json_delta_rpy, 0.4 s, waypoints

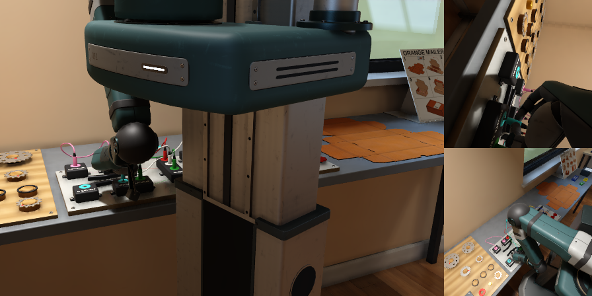R -66 -357 56, -69 -44 -58, 51 -86 4, 0, tips 18 36 107, 19 55 107, 7 45 63. Base. Camera 421 499 426, -65 -70 -31, -74 67 2

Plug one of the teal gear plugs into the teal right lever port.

{"arm": {"position": {"x": -0.4, "y": -0.3, "z": -2.1}, "rotation": {"roll": 2.0, "pitch": -3.0, "yaw": -1.5}, "thumb": {"thumb_x": 1.1, "thumb_y": 11.2, "thumb_z": -5.3}, "index": {"index_x": 3.1, "index_y": -13.0, "index_z": -10.5}, "middle": {"middle_x": 0.0, "middle_y": 0.0, "middle_z": -0.1}}}
